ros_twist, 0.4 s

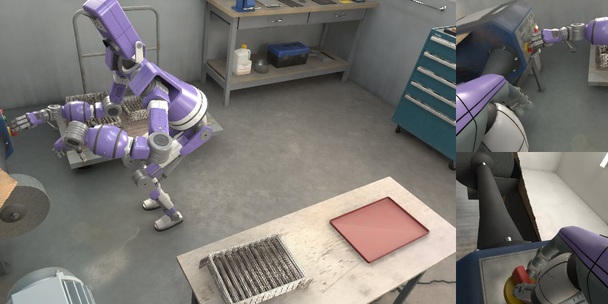R 658 -210 687, 97 7 -25, 11 76 64, 6, tips 26 37 124, 22 64 126, 4 52 122, -12 55 120. L 469 246 796, -21 -15 -97, -58 81 0, 87, tips 15 4 125, 21 -98 126, 4 -98 125, -12 -98 122. Base. Camera 595 1496 1738, -46 -65 -60, -86 51 10

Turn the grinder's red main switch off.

right_twist: {linear: {x: 0.000, y: 0.000, z: 0.000}, angular: {x: -1.10, y: -0.12, z: 0.00}}
right_gripper: {position: 0.000}
right_thumb: {thumb_x: -0.010, thumb_y: 0.000, thumb_z: -0.002}
right_index: {index_x: 0.001, index_y: 0.002, index_z: 0.000}
right_middle: {middle_x: 0.002, middle_y: -0.002, middle_z: -0.001}
right_ring: {ring_x: 0.000, ring_y: -0.003, ring_z: 0.001}
left_twist: {linear: {x: 0.000, y: 0.000, z: 0.000}, angular: {x: 0.00, y: 0.00, z: 0.00}}
left_gripper: {position: 0.087}
left_thumb: {thumb_x: 0.000, thumb_y: 0.000, thumb_z: 0.000}
left_index: {index_x: 0.000, index_y: 0.000, index_z: 0.000}
left_middle: {middle_x: 0.000, middle_y: 0.000, middle_z: 0.000}
left_ring: {ring_x: 0.000, ring_y: 0.000, ring_z: 0.000}
cmd_vel: {linear: {x: 0.000, y: 0.000}, angular: {z: 0.000}}
